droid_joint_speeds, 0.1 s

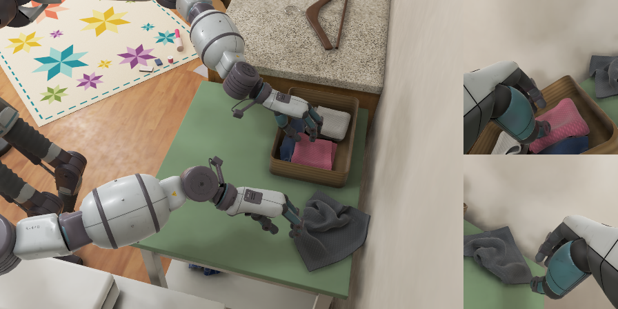R joints 95 44 -70 86 23 -46 59, 984 -252 113, 44 0 -90, 90 1 44, 30, tips 21 33 153, 30 83 155, 6 83 155. L joints 109 31 -93 82 19 -50 80, 994 84 95, 44 -2 -90, -90 3 -44, 26, tips 21 -35 153, 30 -81 154, 6 -81 154. Torso joints 407. Camera 1004 -855 1079, -16 63 -76, 97 23 -1

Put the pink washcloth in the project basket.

[0.00, 0.00, 0.00, 0.00, 0.00, 0.00, 0.00, 0.74, 0.000, 0.000, 0.000, 0.000, 0.000, 0.000, 0.000, 0.000, 0.000, 0.05, 0.09, 0.05, 0.22, 0.06, -0.15, -0.05, 0.71, 0.000, 0.038, -0.003, 0.000, -0.031, 0.000, 0.000, -0.031, 0.000, 0.000]
